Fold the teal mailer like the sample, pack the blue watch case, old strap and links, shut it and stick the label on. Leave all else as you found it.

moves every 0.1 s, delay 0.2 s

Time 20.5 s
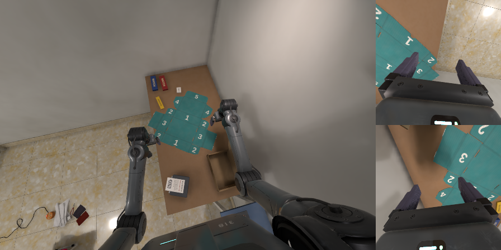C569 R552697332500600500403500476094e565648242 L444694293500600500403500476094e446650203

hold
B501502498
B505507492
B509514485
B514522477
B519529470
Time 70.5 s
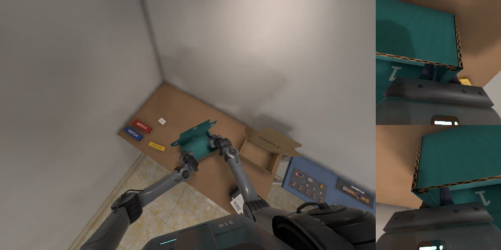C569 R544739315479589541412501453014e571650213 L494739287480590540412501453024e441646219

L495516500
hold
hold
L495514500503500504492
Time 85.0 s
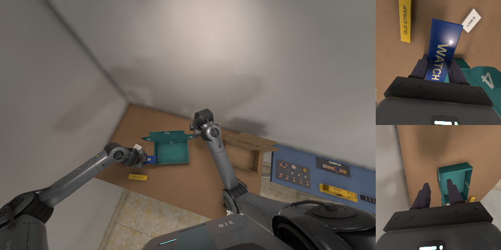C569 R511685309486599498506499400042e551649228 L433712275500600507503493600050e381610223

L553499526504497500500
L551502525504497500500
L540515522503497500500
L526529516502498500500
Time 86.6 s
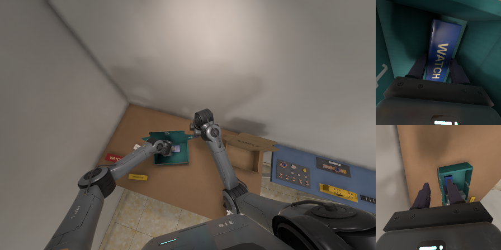C569 R511685310486599498506499400042e551649228 L466739295499599516494484599058e418628243

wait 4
L499500498
hold
hold
hold
L501483497
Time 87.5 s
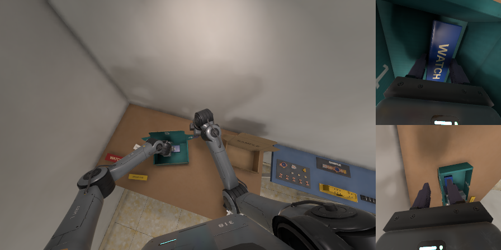C569 R511685309486599498506499400042e551649228 L466739295499599516494484599057e418628243

L501464494
L498452490499501500500
L494450485498502500500
L480465476497502500500e467485488
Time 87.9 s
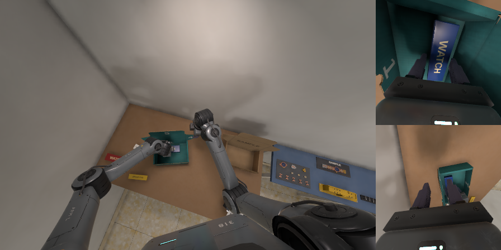C569 R511685309486599498506499400042e551649228 L466732293499599516494484599057e413626242

L465484467497503500497
L456496462496504500500
L455501461496503500500
L455502463496503500500
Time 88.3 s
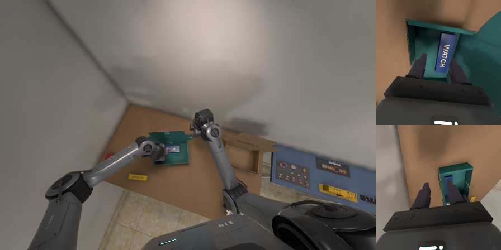C569 R511686310486599498506499400042e551649228 L458717283499599513498487599057e399620236

L455503463496503500500
L455503463496503500500
L456503463496503500500
L455503463497503500500e476477469
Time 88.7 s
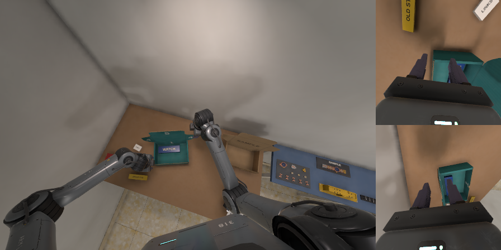C569 R511686309486599498506498400042e551649228 L435718264500600506503494600054e381612218

L457505465497503500500
L468516475498502500500
L482526485499502500500
L494519493499501500500
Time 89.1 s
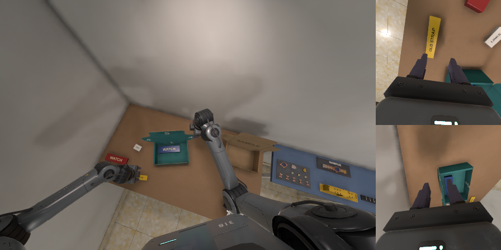C569 R511685309486599498506498400042e551649228 L418719250500600501508499600054e374604208

L498506498
hold
L500500501
L501503500
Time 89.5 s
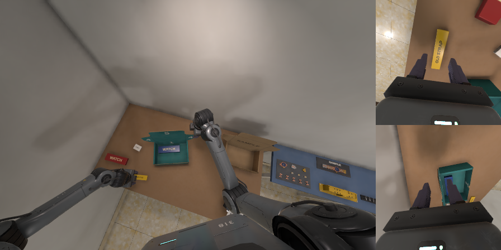C569 R511685310486599498506499400042e551649228 L413726246500600500509500600054e374605206

L501518500
L500533498
L501535499
L500527499
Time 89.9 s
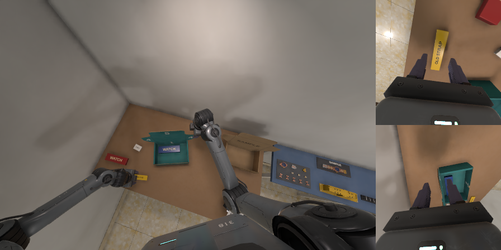C569 R511685310486599498506499400042e551649228 L413729246500600500509500600054e375607207

L499514500
hold
L500500501
L501500500500500500474
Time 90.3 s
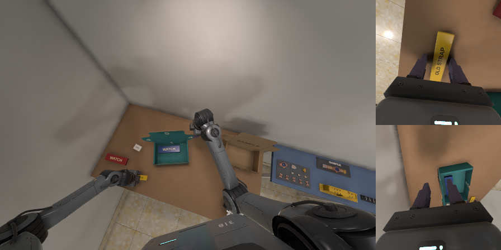C569 R511685309486599498506499400042e551649228 L413741246500600500509500600054e380614209

hold
L500500500
hold
hold
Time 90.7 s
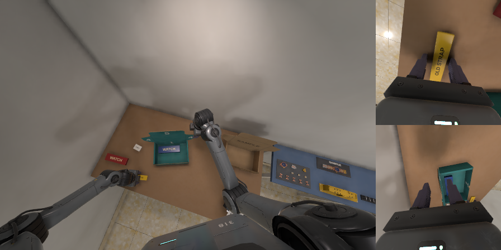C569 R511685310486599498506499400042e551649228 L414741246500600500509500600054e380614209

hold
hold
hold
L500498500
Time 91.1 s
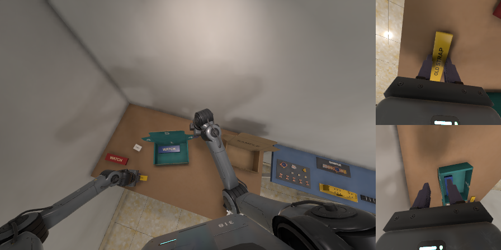C569 R511685309486599498506499400042e551649228 L414741246500600500509500600031e380614209

L501487501
L503474503
L507466506
L512467508e493486503
L509480506e496491505
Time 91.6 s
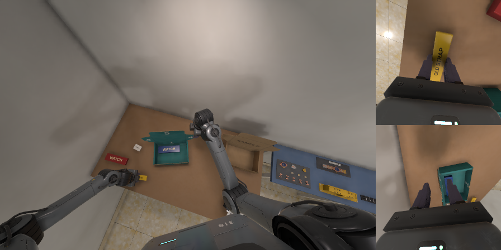C569 R511685309486599498506499400042e551649228 L414735247500600500509500600031e378611208

L503493502
hold
hold
hold
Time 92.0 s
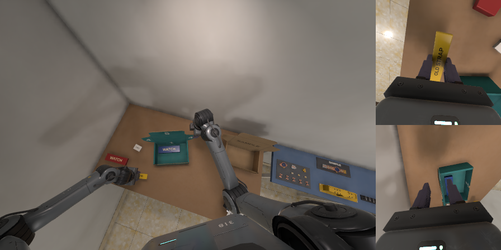C569 R511686310486599498506499400042e551649228 L418726249500600500509500600031e376607209

hold
L500501501
hold
hold
hold
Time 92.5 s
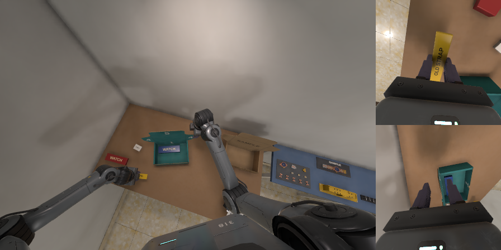C569 R511685309486599498506499400042e551649228 L418726249500600500509500600031e376607209

L503476502500495500500
L509456505500491500500
L522464515500493500500
L539484525
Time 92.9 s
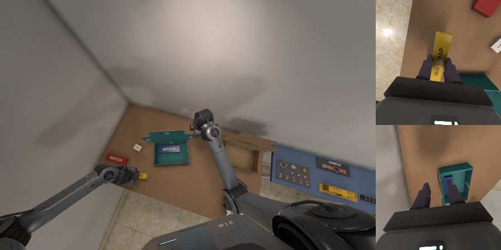C569 R511685309486599498506498400042e551649228 L419719250500600500504500600031e375606208

L550495532500498500500
L549498533500498500500
L547499531500498500500e533519542
L548500531500498500500e537516542
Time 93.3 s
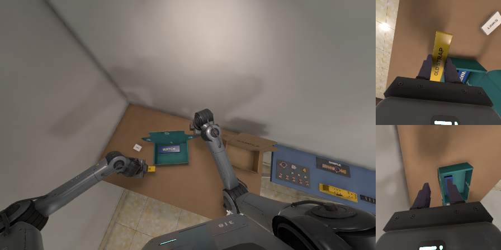C569 R511685310486599498506499400042e551649228 L436712261500600500498500600031e379610218

L549502532
L546505530500498500500
L533517521
L519531512
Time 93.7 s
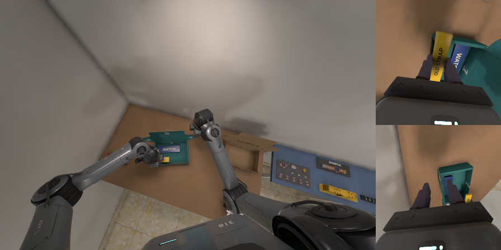C569 R511686310486599498506499400042e551649228 L457713274500600500496500600031e395617236

L508540504
L502541501
L499535500
L499527500
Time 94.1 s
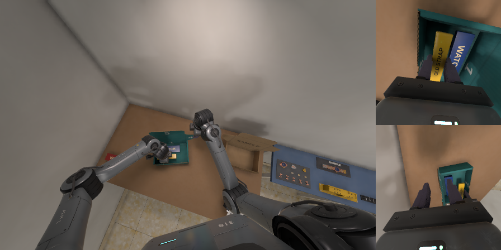C569 R511686309486599498506499400042e551649228 L465729279500600500495500600031e410625241

L500521500
L500519499500500500510
L499511500500500500508
hold
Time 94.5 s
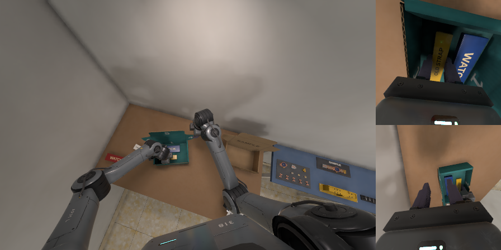C569 R511686310486599498506499400042e551649228 L464739279500600500495500600031e414628240

hold
hold
hold
hold
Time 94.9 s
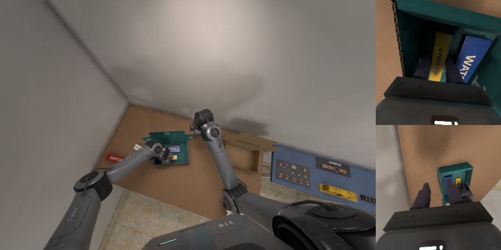C569 R511686310486599498506499400042e551649228 L464740279500600500495500600039e415628240

L500500500
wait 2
L500483500
L500465500e482488503
L498452501500502500500e479483505
L494450500500505500500
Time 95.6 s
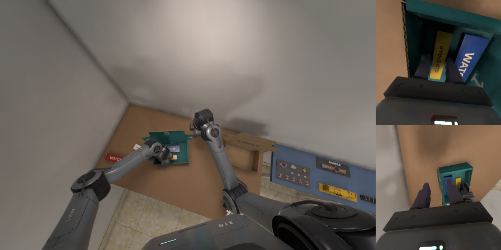C569 R511686309486599498506498400042e551649228 L464735279500600500495500600039e414628240

L477462502500507500500
L458478504500507500523
L447490504499507500500
L444497504499508500500
